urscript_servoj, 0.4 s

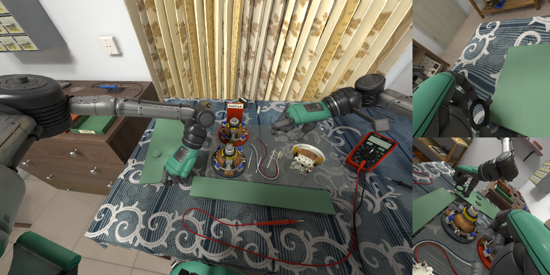R joints 89 38 -84 70 139 -73 -86, 543 -75 106, -9 33 -94, -26 90 34, 22, tips 17 21 106, 17 73 108, 6 44 74, -10 40 66, -22 39 59. L joints 100 45 -108 106 105 -103 -144, 374 207 25, -2 1 -100, 90 -43 -2, 25, tips 16 -19 107, 16 -74 107, 6 -45 64, -10 -42 58, -22 -41 53. Torso joints 181. Base. Head 18 36. Camera 171 27 474, 63 25 -73, 30 -95 -6
servoj([1.5502, 0.6667, -1.4699, 1.2281, 2.4178, -1.2796, -1.4988]) # right
rq_move(197) # right
set_thumb([0.017, 0.021, 0.106]) # right
set_index([0.017, 0.073, 0.108]) # right
set_middle([0.006, 0.044, 0.074]) # right
set_ring([-0.010, 0.040, 0.066]) # right
set_little([-0.022, 0.039, 0.059]) # right
servoj([1.7440, 0.7840, -1.8914, 1.8447, 1.8401, -1.7921, -2.5180]) # left
rq_move(189) # left
set_thumb([0.016, -0.019, 0.107]) # left
set_index([0.016, -0.074, 0.107]) # left
set_middle([0.006, -0.045, 0.064]) # left
set_ring([-0.010, -0.042, 0.058]) # left
set_little([-0.022, -0.041, 0.053]) # left
set_torso([0.181])
set_base([0.000, 0.000, 0.0000])
set_head([0.3149, 0.6273])

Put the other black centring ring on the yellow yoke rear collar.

servoj([1.5513, 0.6673, -1.4696, 1.2295, 2.4176, -1.2795, -1.4976]) # right
rq_move(196) # right
set_index([0.016, 0.073, 0.108]) # right
set_middle([0.006, 0.043, 0.074]) # right
set_little([-0.021, 0.039, 0.059]) # right
servoj([1.7497, 0.7916, -1.8764, 1.8281, 1.8850, -1.7822, -2.4640]) # left
rq_move(230) # left
set_thumb([0.016, -0.022, 0.106]) # left
set_index([0.017, -0.071, 0.106]) # left
set_ring([-0.010, -0.041, 0.058]) # left
set_little([-0.021, -0.041, 0.053]) # left
